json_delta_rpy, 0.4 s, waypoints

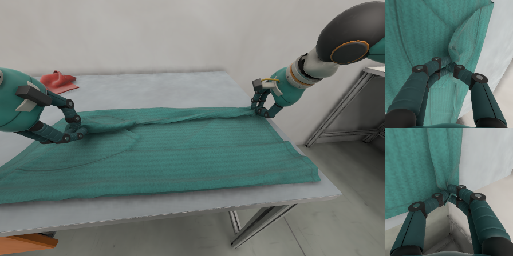R 547 -210 195, 56 7 -83, 82 8 56, 0, tips 0 -8 144, 12 5 147, -12 4 147. L 413 261 221, 48 5 -87, 87 10 48, 0, tips 0 6 145, 12 -4 147, -12 -6 146. Base. Head 0 40. Camera 193 0 406, 76 0 -64, 0 -100 0

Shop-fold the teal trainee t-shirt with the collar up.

{"right": {"position": {"x": 0.1, "y": -0.1, "z": -1.1}, "rotation": {"roll": 0.0, "pitch": 0.5, "yaw": 0.0}, "thumb": {"thumb_x": 0.0, "thumb_y": 24.4, "thumb_z": -14.6}, "index": {"index_x": 0.0, "index_y": -22.6, "index_z": -12.7}, "middle": {"middle_x": 0.0, "middle_y": -21.7, "middle_z": -12.3}}, "left": {"position": {"x": -1.0, "y": -0.1, "z": -3.0}, "rotation": {"roll": 0.0, "pitch": 0.5, "yaw": 0.0}, "thumb": {"thumb_x": 0.0, "thumb_y": -26.3, "thumb_z": -16.4}, "index": {"index_x": 0.0, "index_y": 20.5, "index_z": -11.3}, "middle": {"middle_x": 0.0, "middle_y": 19.7, "middle_z": -10.5}}, "base": {"forward": 0.0, "left": -0.1, "turn_left": 0.0}, "head": {"pan": 0.0, "tilt": -0.1}}
